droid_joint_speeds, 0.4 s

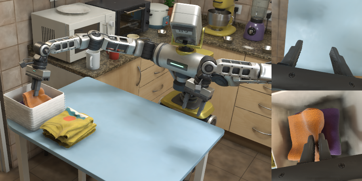R joints 107 40 -119 36 -63 73 -12, 631 -445 126, 31 4 -95, 7 -100 -2, 10. L joints 146 64 -122 128 -62 82 60, 334 219 180, 11 -15 -98, 4 -99 15, 60. Torso joints 397. Base. Camera 1507 774 906, -72 -52 -46, -61 79 6

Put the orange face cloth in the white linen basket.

[-0.04, 0.01, -0.09, 0.01, -0.15, -0.14, 0.06, 0.95, 0.00, 0.00, 0.00, 0.00, 0.00, 0.00, 0.00, 0.46, 0.000, 0.000, 0.000, 0.000]
